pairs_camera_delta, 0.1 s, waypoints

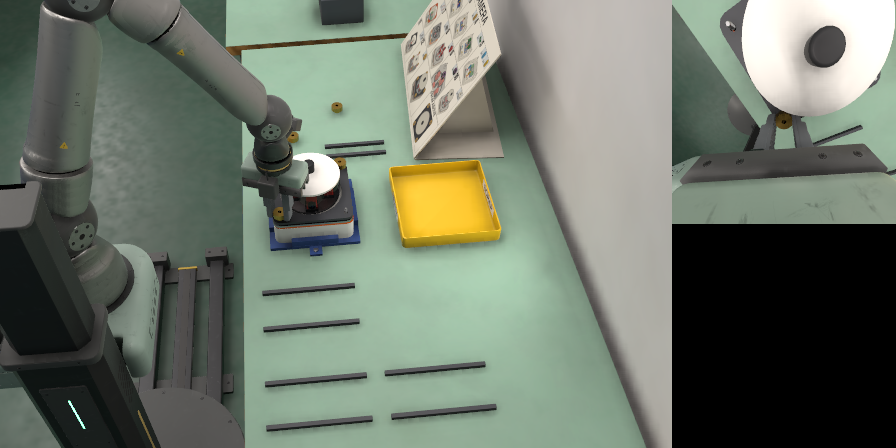R -106 -24 1421, 2 68 74, 96 20 -22, 22. Base. Camera 1912, -3 -68 -74

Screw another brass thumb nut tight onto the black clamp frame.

position x=+1 y=-1 z=+1 rotation rx=+1.1 ry=+27.7 rz=+30.3 grip=-22 | base forward=+0 left=+0 turn_left=+0.0
